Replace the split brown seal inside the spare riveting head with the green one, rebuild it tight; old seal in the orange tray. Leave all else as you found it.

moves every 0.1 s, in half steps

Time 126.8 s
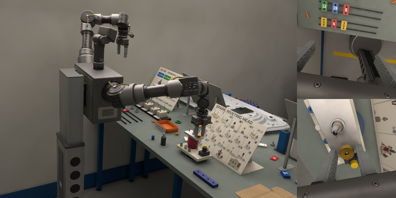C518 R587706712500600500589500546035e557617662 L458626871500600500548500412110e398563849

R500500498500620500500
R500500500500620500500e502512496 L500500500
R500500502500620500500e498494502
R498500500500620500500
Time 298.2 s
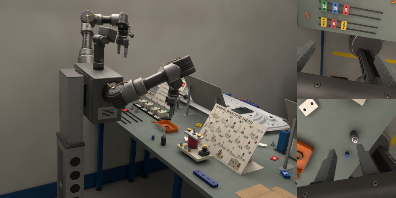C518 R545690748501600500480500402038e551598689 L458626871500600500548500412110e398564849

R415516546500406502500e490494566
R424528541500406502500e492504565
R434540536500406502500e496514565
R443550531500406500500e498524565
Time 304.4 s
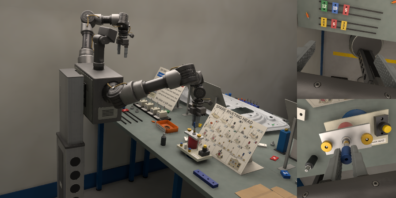C518 R581694722500600500556500417018e553604670 L458626871500600500548500412110e398564849

R500512500
R500512500
R500512500e508518497
R500508500e507520495
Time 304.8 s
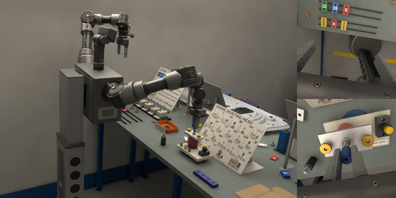C518 R581697722500600500556500417018e554606670 L458626871500600500548500412110e398564849

R500508500e506516497
R500506500
R500508500
R500508500
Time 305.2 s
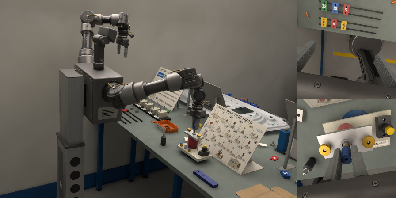C518 R581698722500600500556500417018e555608670 L458626871500600500548500412110e398564849

R500510500
R500512500
R500512500
R498512500
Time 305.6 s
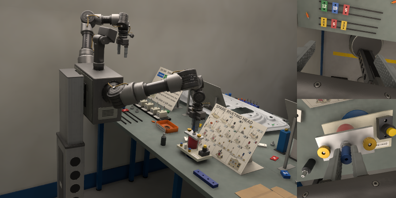C518 R581701722500600500556500417018e556609670 L458626871500600500548500412110e398564849

R498510500
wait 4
R500504498
R500508500
R500512500
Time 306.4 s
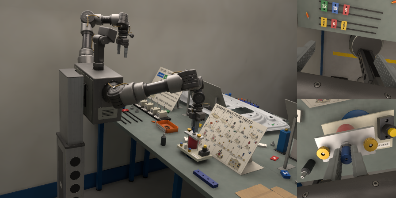C518 R581702722501600500556500417018e556610670 L457626871500600500548500412110e398564849

R502516498
R502520498
R502522498
hold
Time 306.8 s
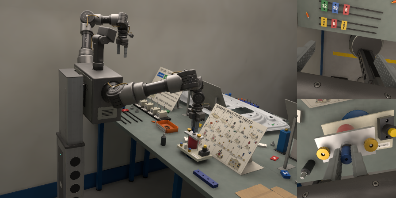C518 R581702722501600500556500417018e556611670 L457626871500600500548500412110e398564849

hold
R500514498
R502508498
R502502498
R500498498
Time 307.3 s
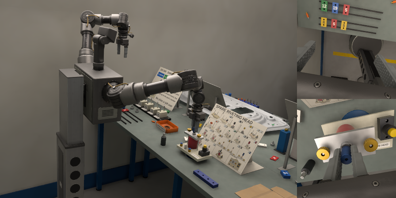C518 R581702722500600500556500417018e556611670 L458626871500600500548500412110e398564849

R500494500
hold
R500494500
hold
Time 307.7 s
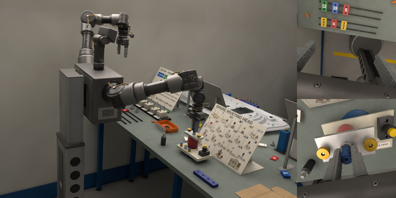C518 R581702722500600500556500417018e556610670 L458626871500600500548500412110e398564849

hold
R500500500
R500502500500500500518
hold
hold
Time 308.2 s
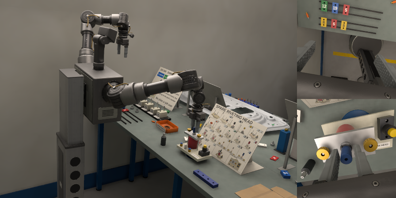C518 R581702722500600500556500417034e556611670 L458626871500600500548500412110e398564849

hold
R500498500
R500478500
R496456500500494500500
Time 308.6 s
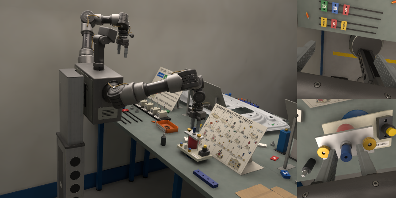C518 R582699722500600500556500417036e556610670 L458626871500600500548500412110e398564849

R483438508500468500500
R462434517500438500516
R432456534500418500500e482454514
R407484547498410500500e487464526
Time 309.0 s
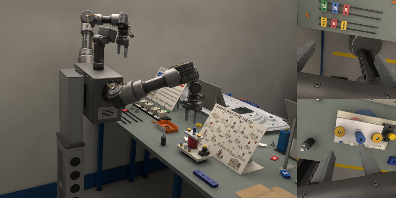C518 R571689727501600501587500450051e552601670 L458626871500600500548500412110e398564849

R396500555498406500500e492474537
R394506555500402500500e493480543
R401516550500402502500e498486549
R411530545500402502500e502498554
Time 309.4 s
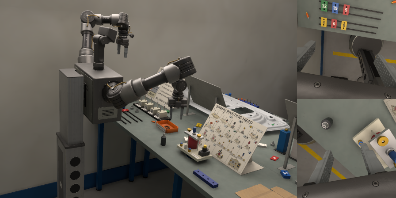C518 R553690736501600500600499508052e551596679 L458626871500600500548500412110e398564849

R428546539500404502500e509512557
R441560531500404502500e513526557
R456576523500404502500e519540554
R470586516500408502500
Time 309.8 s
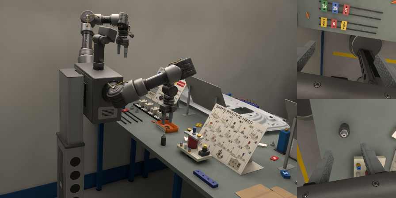C518 R540704743500600500566500575052e553601691 L458626871500600500548500412110e398564849

R483578508500426500500
R492558503500448500500
R498530500502472500500
hold
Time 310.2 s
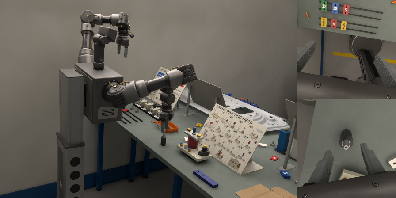C518 R538714744500600500538500592052e556610696 L458626871500600500548500412110e398564849

R500500498
hold
hold
R500516500
R500532500
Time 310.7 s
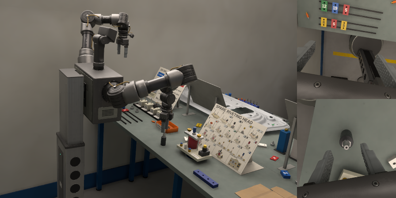C518 R538715744500600501539499592052e557610696 L458626871500600500548500412110e398564849

R500544500
R500548500
R500552500
R500550500
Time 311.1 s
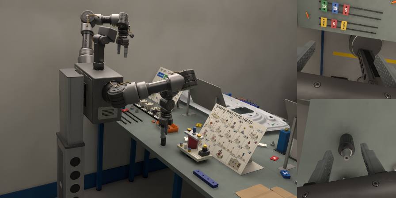C518 R538723744500600500539500592052e559619699 L458626871500600500548500412110e398564849

R500544498e510552503
R500536498e510546497
R500522498e506528497
hold
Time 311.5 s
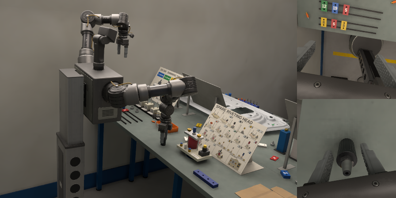C518 R538732743500600500539500592052e560627699 L458626871500600500548500412110e398564849

hold
R498500500500500500473
hold
R500500500
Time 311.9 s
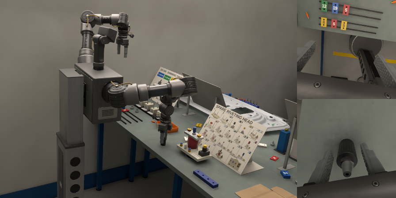C518 R538732743500600500539500592052e560627699 L458626871500600500548500412110e398564849

hold
hold
hold
hold
hold
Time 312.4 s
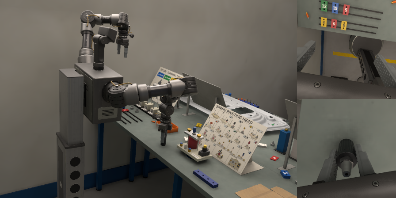C518 R538732743500600500539500592031e560627699 L458626871500600500548500412110e398564849

R500478500500500500504
R500454500
R500426500
R500408500
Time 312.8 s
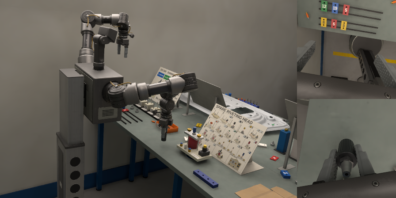C518 R538722743500600501539499592031e559621697 L458626871500600500548500412110e398564849

R500394500
R504388498498502500500
R515386492e469416461
R528392485500504500500e468424451
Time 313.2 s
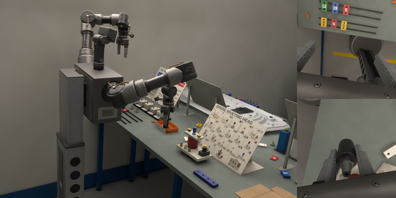C518 R539702743500600500539500592031e555604690 L458626871500600500548500412110e398564849

R548402476e471440441
R566416466500502500500e477458438
R584440458498502500500e483476444
R593460453e490490451
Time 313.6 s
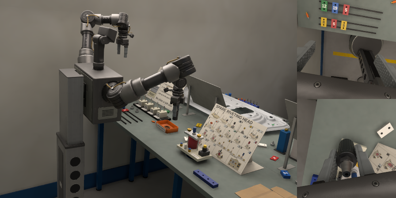C518 R554684735500600500541500591031e550595678 L458626871500600500548500412110e398564849

R599478450500502500500e497502458
R601490450500502500500e500508468
R601502448500504498500e504514479
R593510451e507516487
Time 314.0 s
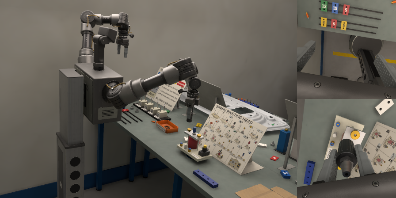C518 R575683725499600501543500590031e550597671 L458626871500600500548500412110e398564849

R564524466
R532534484
R510526497
hold
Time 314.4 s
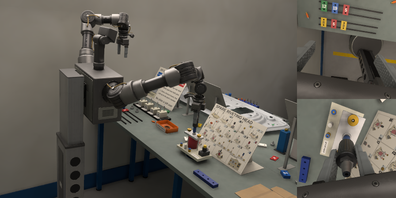C518 R581688722500600500543500590031e552600670 L458626871500600500548500412110e398564849

hold
hold
hold
R502518500
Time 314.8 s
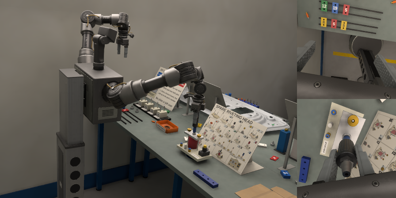C518 R581688722500600500543500590031e552600670 L458626871500600500548500412110e398564849

R500538500
R500548500
R500542500
R500526500
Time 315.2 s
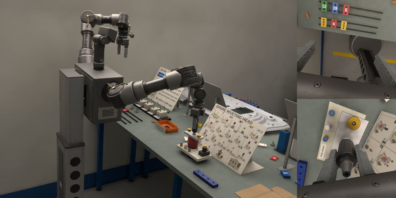C518 R582697722500600500543500590031e554605670 L458626871500600500548500412110e398564849

hold
R498498500
hold
hold
hold
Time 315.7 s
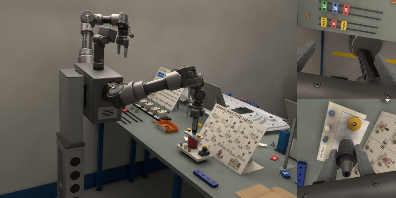C518 R581698722500600500543500590031e555606670 L458626871500600500548500412110e398564849

R500500500
R500502500
R498506500
R498508500
R500508500
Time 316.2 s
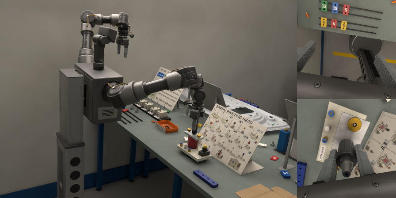C518 R581699722500600500543500590031e555607670 L458626871500600500548500412110e398564849

R500504500
hold
hold
hold
R500500500500548500500
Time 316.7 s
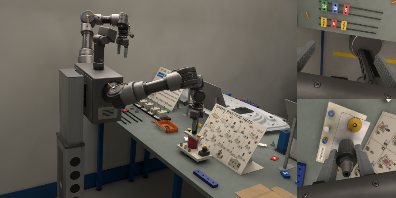C518 R581699722500600500545500589031e555607671 L458626871500600500548500412110e398564849

R500500500500596500500
R500500500500620500500
R500500500500622500500e505516495
R500500500500620500500
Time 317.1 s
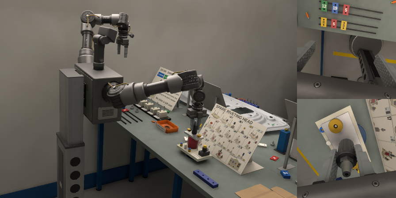C518 R581699722500600500593500537031e556611669 L458626871500600500548500412110e398564849

R500500500500622500500
R500500500500622500500e503512496
R500500500500622500500e500500500
R500500500500620500500e498494500
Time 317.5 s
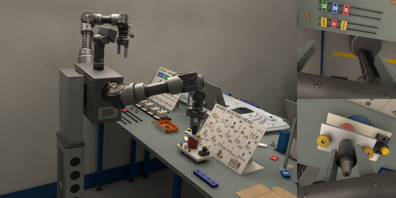C518 R581700722500600500584500445031e557613669 L458626871500600500548500412110e398564849

R500500500500622500500
R500500500500622500500e500502498
R500500500500624500500e498496500
R500500500500622500500
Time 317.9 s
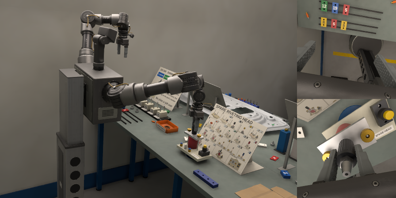C518 R581700722500600500512500401031e557612669 L458626871500600500548500412110e398564849

R500500500500622500500e502504498
R500500500500620500500e500498500
R500500500500622500500e498494500
R500500500500622500500e498496500
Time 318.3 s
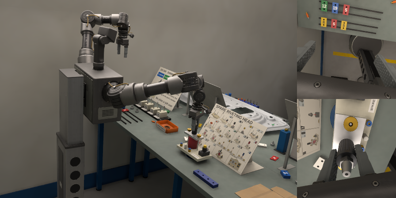C518 R581700722500600500433500426031e557613669 L458626871500600500548500412110e398564849

R500500500500622500500e498496500
R500500500500622500500
R500500500500620500500e502506498
R500500500500622500500e500498500
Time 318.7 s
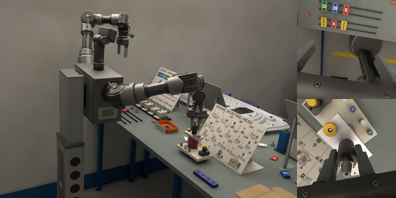C518 R581700722500600500400500502031e557613669 L458626871500600500548500412110e398564849

R500500500500622500500
R500500500500620500500e502504500
R500500500500620500500e498494502
R500500500500622500500
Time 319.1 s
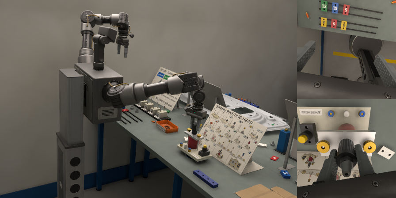C518 R581700722500600500436500577031e557613669 L458626871500600500548500412110e398564849

R500502500500614500510e502506500
R500502500500574500500
hold
hold
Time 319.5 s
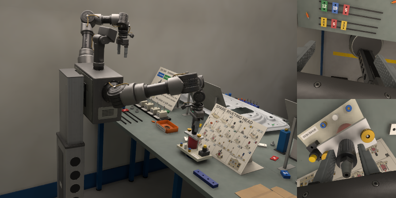C518 R581700722500600500475500597041e557614669 L458626871500600500548500412110e398564849

R500500500500492500500
R500498500500454500500
R500498500500410500500
R500500500500384500500e495482507
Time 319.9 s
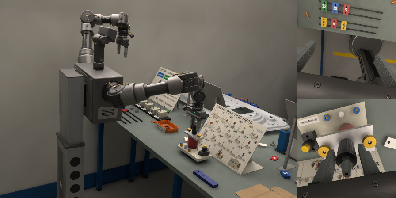C518 R581700722500600500438500578041e557613669 L458626871500600500548500412110e398564849

R498500498500380500500
R500498500500380500500
R500500500500382500500e495484507
R500500500500380498500
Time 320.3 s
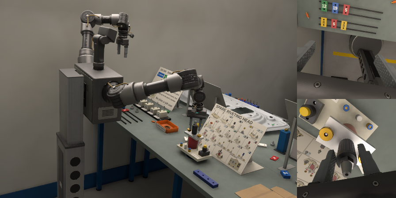C518 R581700722500600500400500505041e556609670 L458626871500600500548500412110e398564849

R500500498500382498500e498496500
R500500498500382500500
R500500500500380500500
R500500500500380500500e502504500
